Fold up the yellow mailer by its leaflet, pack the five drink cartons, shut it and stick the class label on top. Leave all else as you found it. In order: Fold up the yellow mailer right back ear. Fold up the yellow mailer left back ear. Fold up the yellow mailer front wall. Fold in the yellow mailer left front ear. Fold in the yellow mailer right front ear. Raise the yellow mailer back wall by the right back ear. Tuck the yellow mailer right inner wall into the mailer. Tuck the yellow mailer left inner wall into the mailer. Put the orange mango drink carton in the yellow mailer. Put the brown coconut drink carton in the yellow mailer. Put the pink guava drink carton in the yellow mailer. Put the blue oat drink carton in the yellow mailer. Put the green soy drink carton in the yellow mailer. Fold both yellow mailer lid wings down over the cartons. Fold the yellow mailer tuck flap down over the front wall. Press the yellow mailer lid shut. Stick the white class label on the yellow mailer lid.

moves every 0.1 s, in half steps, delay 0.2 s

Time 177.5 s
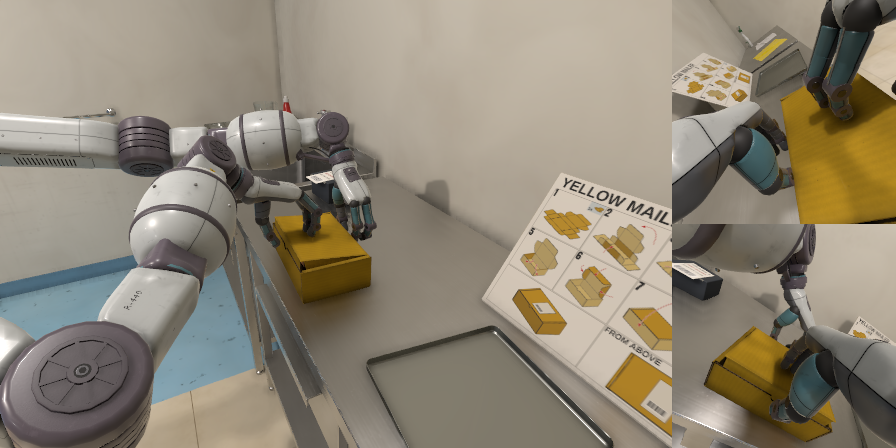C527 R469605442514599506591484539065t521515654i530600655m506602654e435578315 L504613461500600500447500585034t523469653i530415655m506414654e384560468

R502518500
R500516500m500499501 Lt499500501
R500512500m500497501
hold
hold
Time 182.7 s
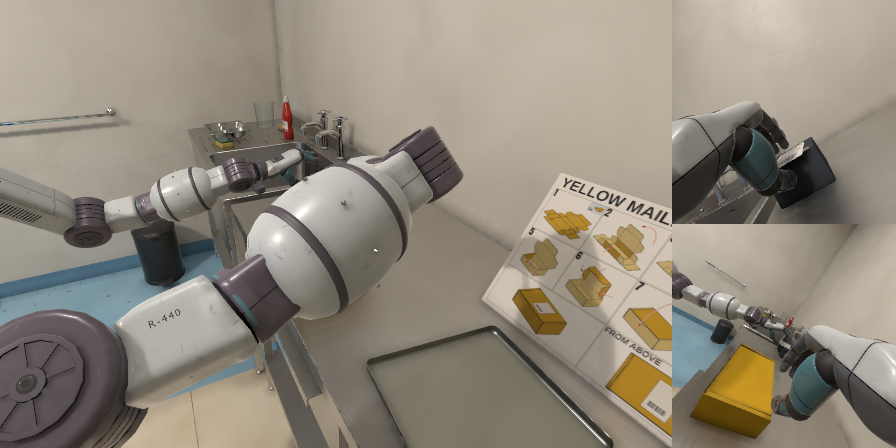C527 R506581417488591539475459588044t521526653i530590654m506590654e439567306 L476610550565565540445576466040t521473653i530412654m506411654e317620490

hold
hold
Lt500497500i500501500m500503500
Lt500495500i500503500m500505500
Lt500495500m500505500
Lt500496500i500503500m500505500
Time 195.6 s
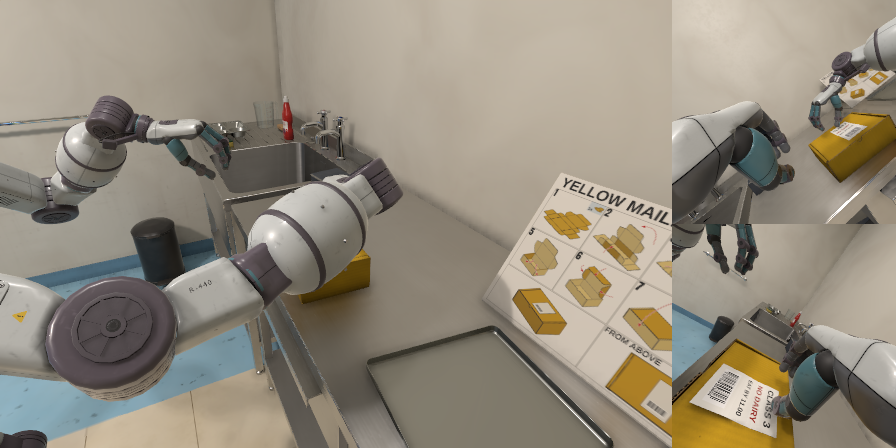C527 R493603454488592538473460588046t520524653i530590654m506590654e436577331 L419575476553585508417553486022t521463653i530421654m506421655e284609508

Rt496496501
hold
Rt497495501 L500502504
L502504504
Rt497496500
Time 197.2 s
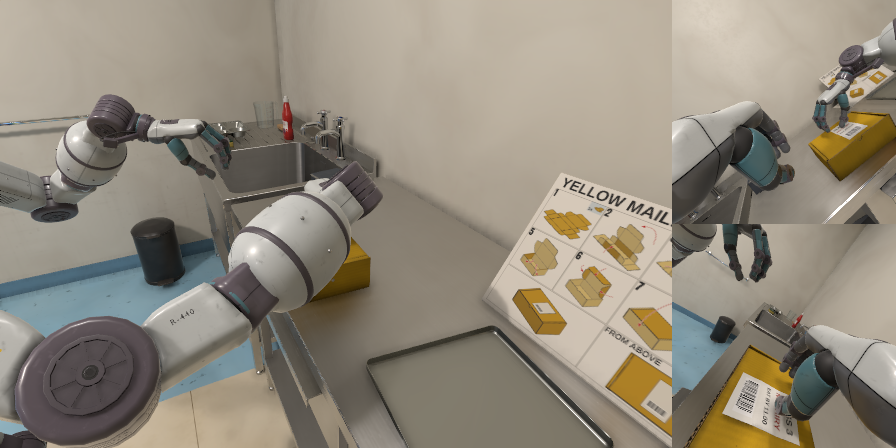C527 R482604449490592539474460588042t516528652i530590654m506590654e434582317 L420575477552585509416553486022t521463653i530421654m506421655e284609508

R453516483t508492502
R455516481
R466516478t506491501
R486514477500502502500t505490501
R504514474t505489501
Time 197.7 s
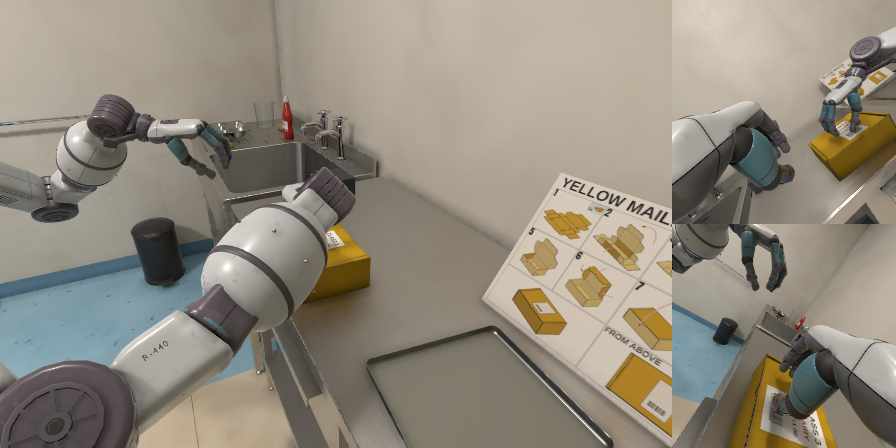C527 R471604444489592539474460588041t522529653i530590654m506590654e432585307 L420575477552585509416553486022t521463653i530421654m506421655e284609508

R510512471t502488501
R521512481t500487502
R538510499t498487502
R553510512t496486502
R558510520t493487501
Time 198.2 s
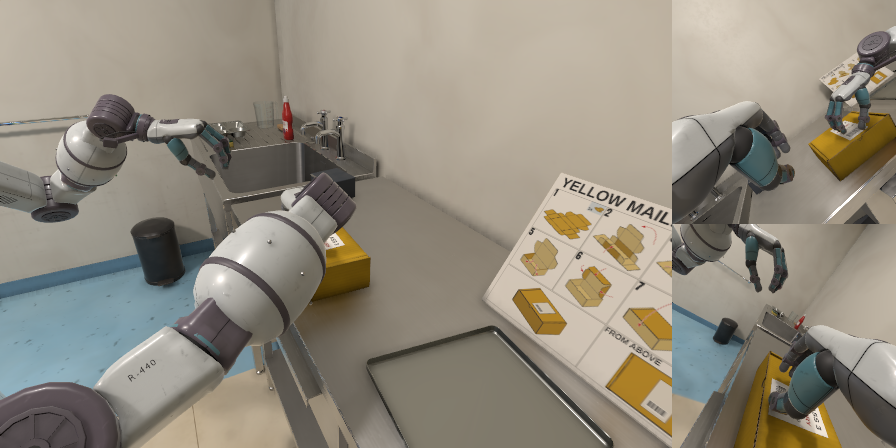C527 R476604440489591539475460588043t529526654i530590654m506590654e432585305 L419575476552585509417553486022t521463653i530421654m506421655e284609508

R558512522t491489500e511484549
R558512522t489489500e510482551
R558512520t488491500e508484554
R558512522t488492500e508484556
R544514525t489493500e505486550
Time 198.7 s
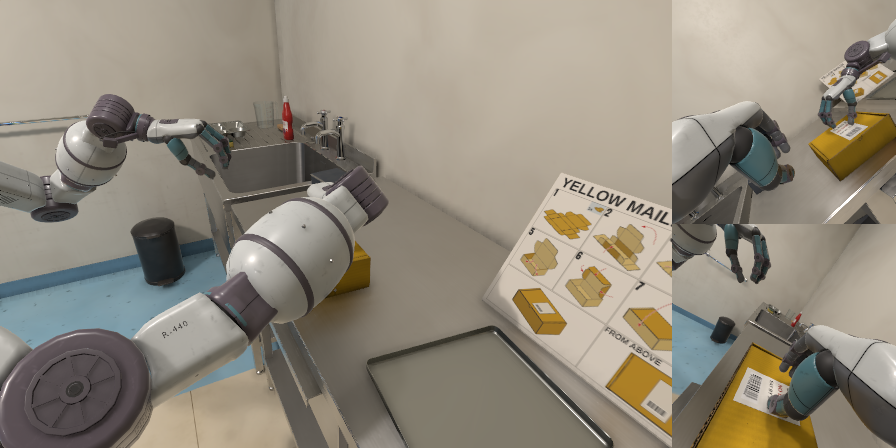C527 R490603445488592538475460588047t525523654i530590654m506590654e435580318 L420575476552585509416553486022t521463653i530421654m506421655e284609508

R516514531t490494500e500496536
R497514536e498504526
R489516541t493496500e498508524
R487518543t496499500 L502502502
R487518543t499502500
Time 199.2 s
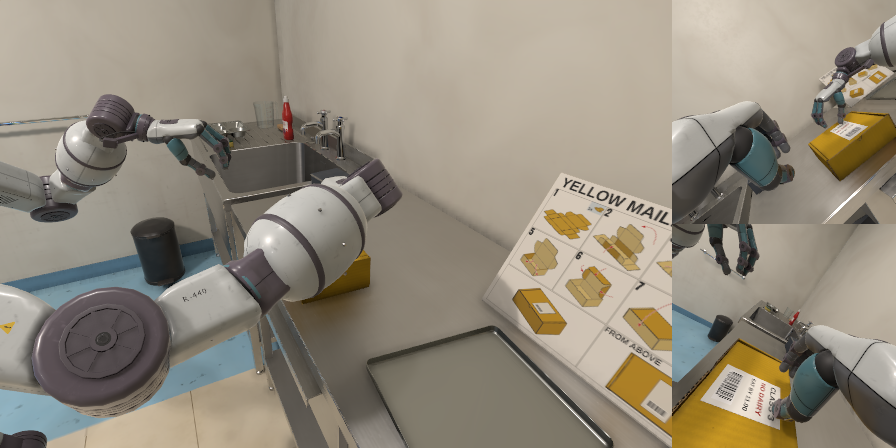C527 R493603452489592538475461589051t516519653i530590654m506590654e436576328 L420575476552585509416553486022t521463653i530421654m506421655e284609508

R480520531t502504500
R467520512t505506500
R457520493t508506500
R453518485t510504501
R455514483t511500501
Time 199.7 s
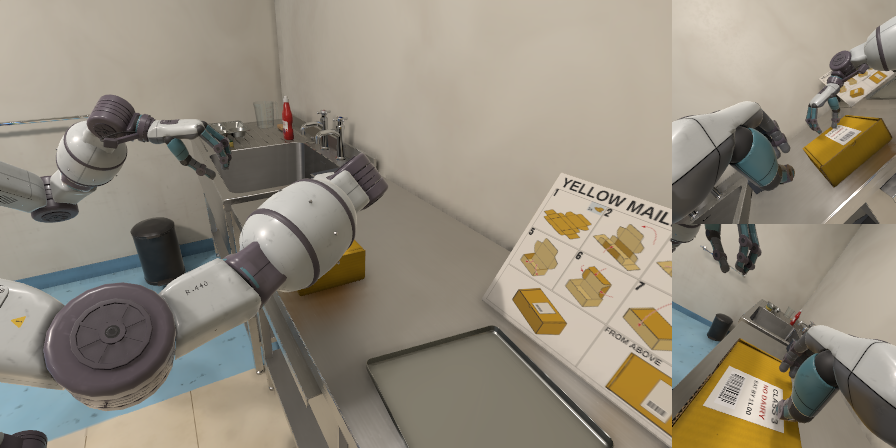C527 R486604457490592538475461589043t512526652i530590654m506590654e435579327 L420575477552585509416553486022t521463653i530421654m506421655e284609508

R455514485t511498501e491520459
R455514485t510496501e493518458
R455512485t507493502e491518461
R457514483t505493502e489520463
R457512483t504491502e490518465
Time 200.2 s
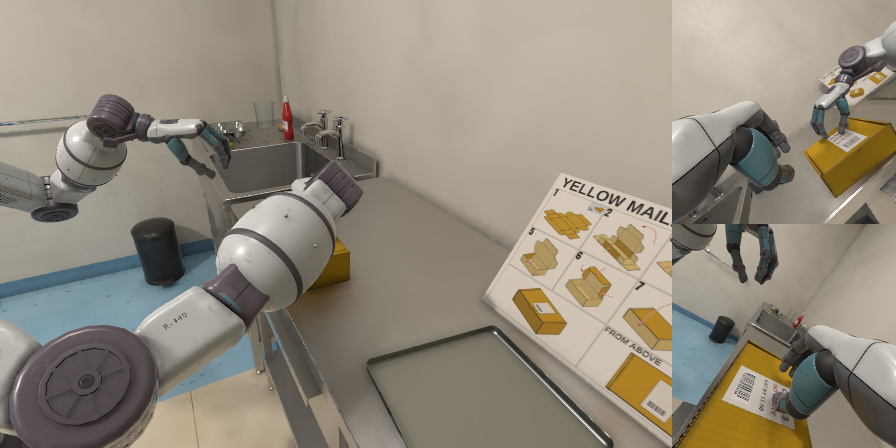C527 R475604453490592539475460588038t523532652i530590654m506590654e434583316 L420575477552585509416553486022t521463653i530421654m506421655e284609508

R465502486t503491501e494510472
R481482493t502489501e501496486
R496462498t500490501e506484498
R500450500t497499500e510478501
R500462500t496504500
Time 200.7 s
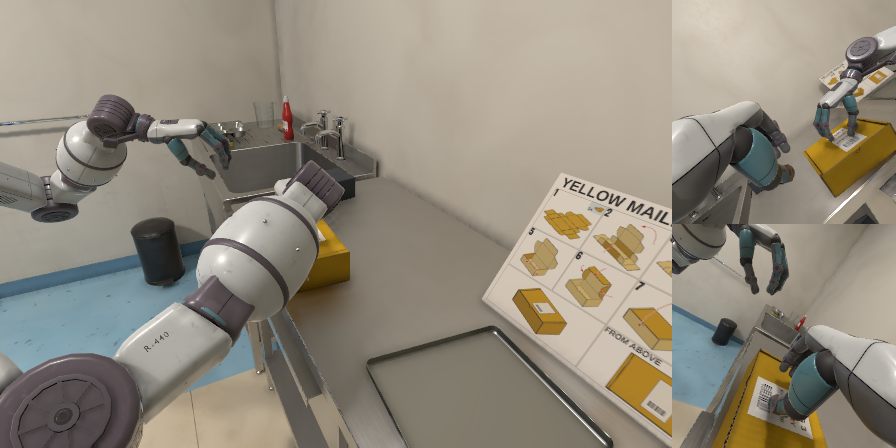C527 R468600450489592539475460588048t526522654i530590654m506590654e433583310 L420575477552585509416553486022t521463653i530421654m506421655e284609508

R500484498
R500494500t498503500
hold
hold
R499458490500502500500 L514536467501494492500
R498420474500506500500 L527572434505490482500
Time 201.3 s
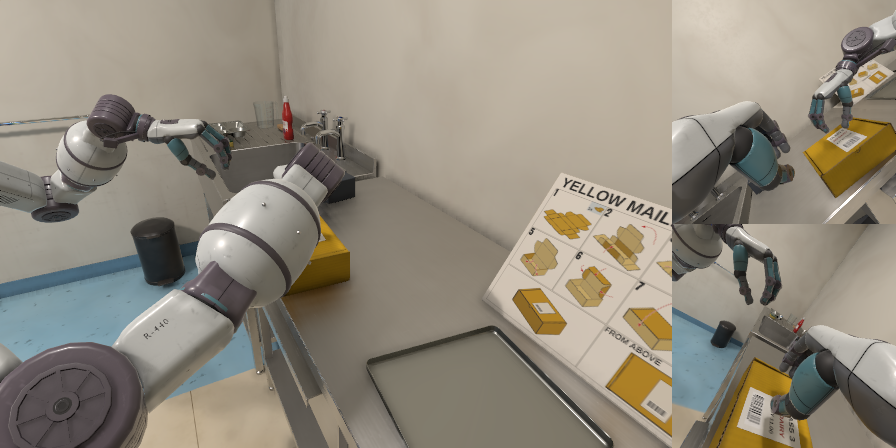C527 R468595450489591539475460588044t522525654i530590654m506590654e434581310 L420575477552585509416553486022t521463653i530421654m506421655e284609508

R498426440500516500500e505464429 L532588416506486477500
R495458406498524502500 L530588416507486479500
R494474388498528502500 L530588414507486479500
R494478390500530500500 L532588416508486477500
R495478394500530500500 L539588421506486477500e483580347
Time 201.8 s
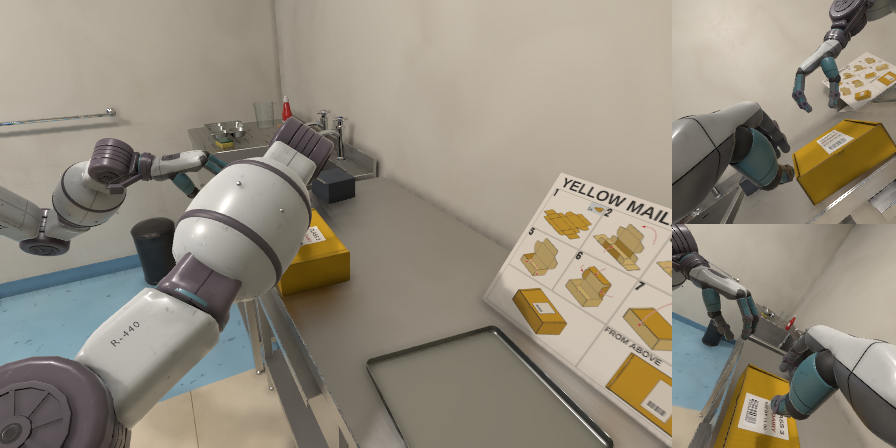C527 R468581435494592539487461591044t522526654i530590654m506590654e434573289 L428593460563575517427566480022t521463653i530421654m506421655e284636479

R495478394498530502500 L547588427507488481500
R497480392498530502500e456460385 L562584438507490485500
R497480392498528500500e450456387 L573574451505490490500
R497480392498528500500 L562544476e539510451
R495480394498530502500 L542518499e535496508
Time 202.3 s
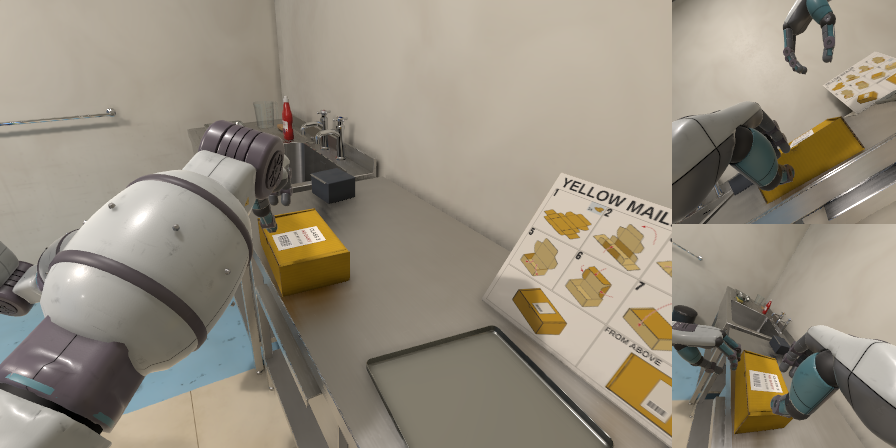C527 R467574406506592538514461591044t522526654i530590654m506590654e423565257 L442615443572563529442578477022t521463653i530421654m506421655e286651443

R495478396498530502500 L531504516e531488536
R493480404498526500500 L529502516m499499500e530490530
R498488438498516500500 L533500516e529492518
R500498478 L531502510e527494508
L523502508m500498501
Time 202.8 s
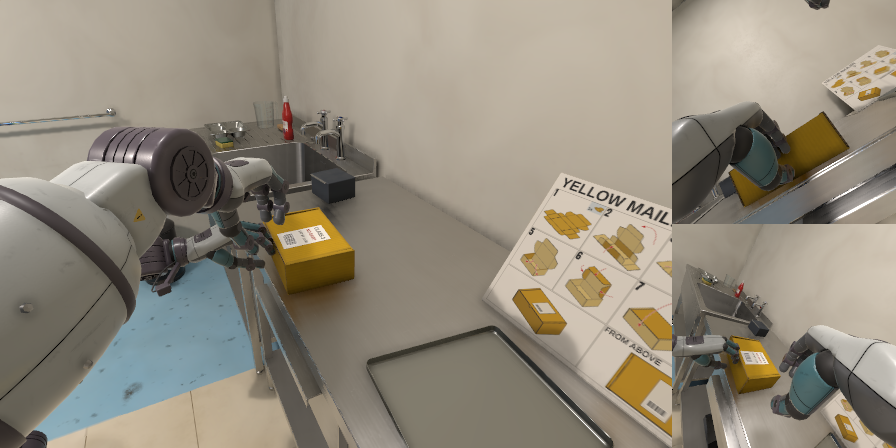C527 R466568379515592535537462585044t522526654i530590654m506590654e407553234 L452618443572562531443579476021t521463653i530421654m506422654e294649447

hold
Lm500498501
hold
hold
hold
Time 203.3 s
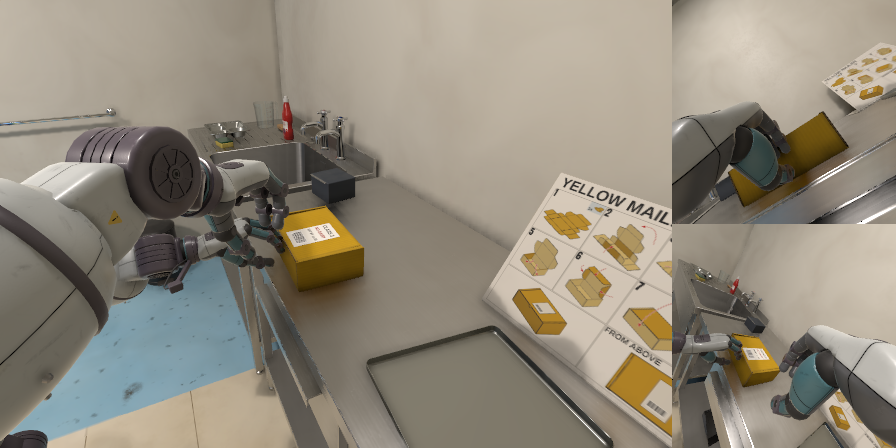C527 R466569378515593534538463585044t522526654i530590654m506590654e407553234 L456619444572562531443579476022t521463653i530421654m506421655e297649447

R504502500 L500500500m500501500
L500498498
hold
L500500498
hold
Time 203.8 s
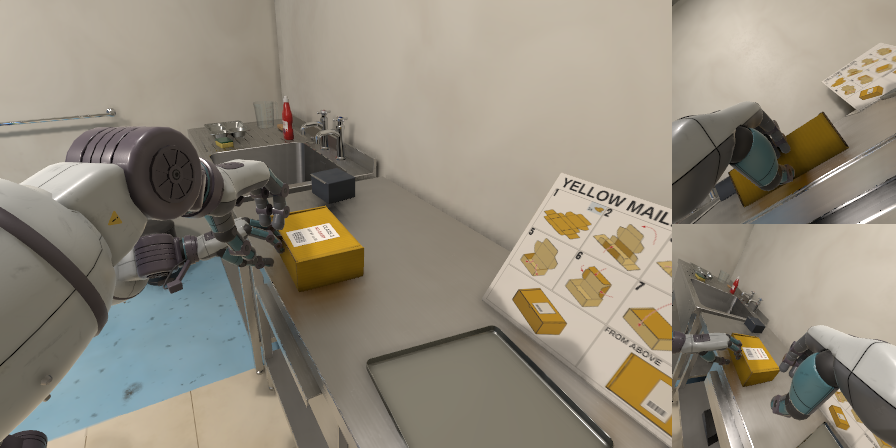C527 R467569378515593534538463585044t522526654i530590654m506590654e407553234 L456618444572562531443579476022t521463653i530421654m506421655e297649447

hold
L471474492t500503500i500497500m500496500
L443446490498502502500t500507500i500493500m500493500
L431428511496506506500t500510500i500490500m500490500e476482564
L431420541497508512500t500511500i500489500m500489500e485464605
L432418563495510518500e489446629
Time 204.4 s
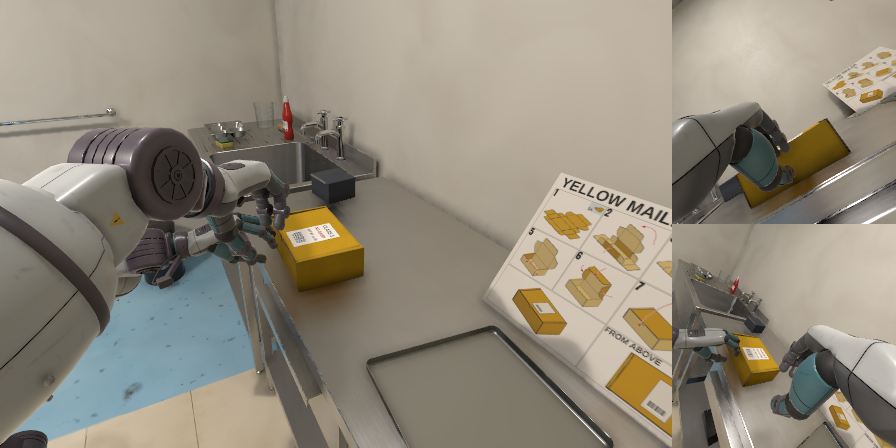C527 R467569378515593534537463585044t522526654i530590654m506590654e407553234 L448611443572563529442578476031t521468653i530416654m506416655e293647453

L435420569493512521500e489432637
L435418571493514521500e487422637
L433416569494514523500e485414633
L433416569492514523500e481404626
L438420564493512521500e476404612
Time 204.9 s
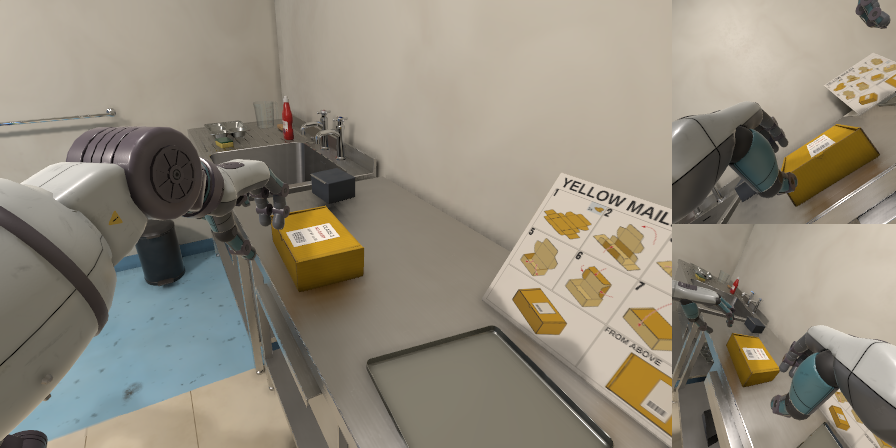C527 R467569378515593534538463585044t522526654i530590654m506590654e407553234 L430590458564574519428567480049t521477653i530407654m506407655e288630487

L461450543495508512500
hold
L500498502
hold
L500500500
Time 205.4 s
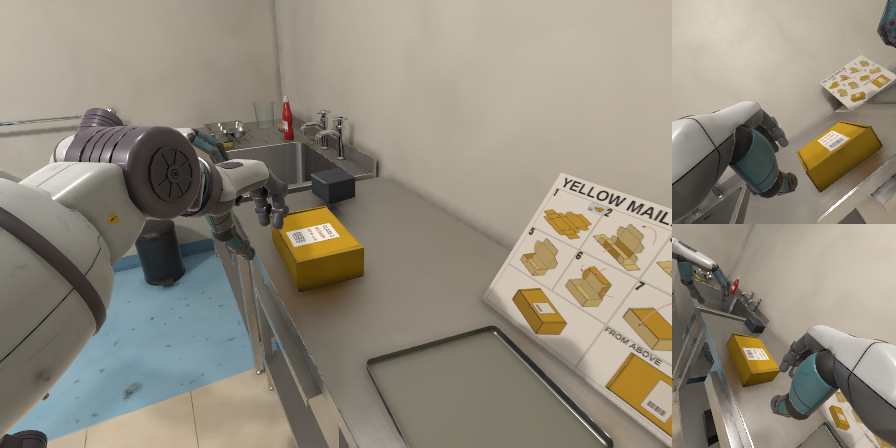C527 R466569378515593534538463585044t522526654i530590654m506590654e407553234 L419578468556582511420558483049t521477653i530407654m506407655e284616502

hold
hold
hold
hold
hold
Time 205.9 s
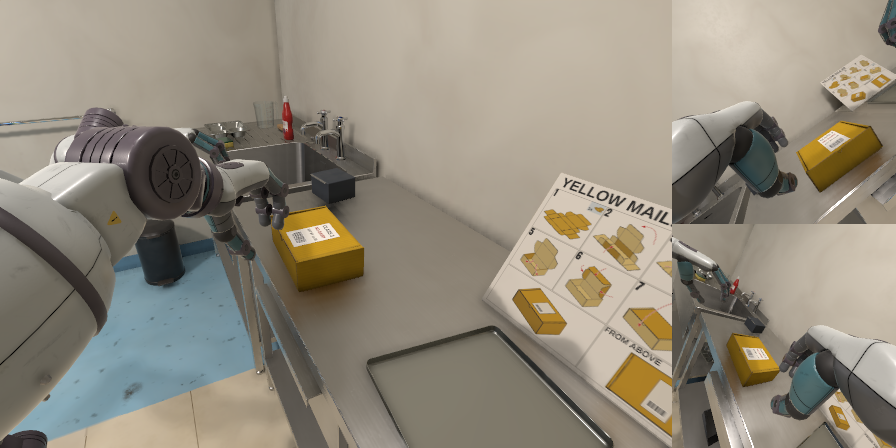C527 R466569378515593534538463585044t522526654i530590654m506590654e407553234 L419578468556582511420558483049t521477653i530407654m506407655e284616502

hold
hold
hold
hold
hold
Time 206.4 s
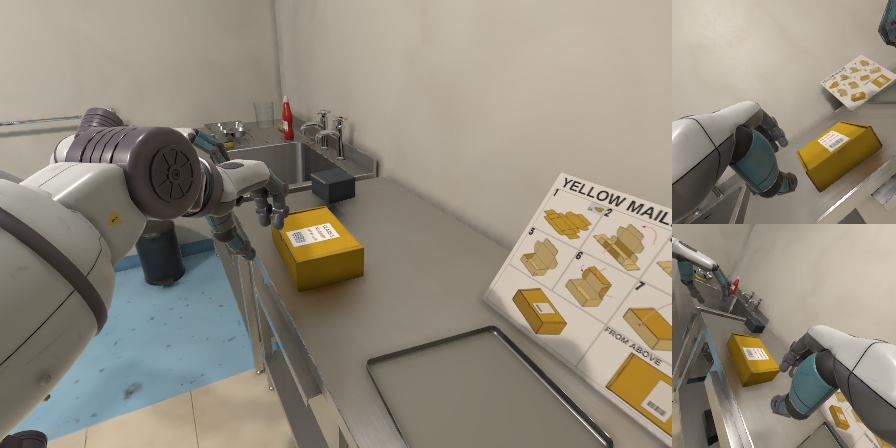C527 R466569378515593534538463585044t522526654i530590654m506590654e407553234 L419578468556582511420558483049t521477653i530407654m506407655e284616502

hold
hold
hold
hold
hold
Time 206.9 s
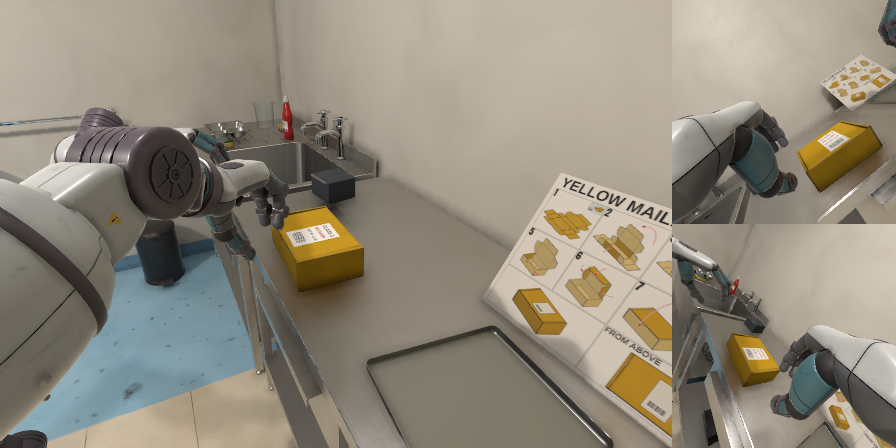C527 R467569378515593534538463585044t522526654i530590654m506590654e407553234 L419578468556582511420558483049t521477653i530407654m506407655e284616502

done
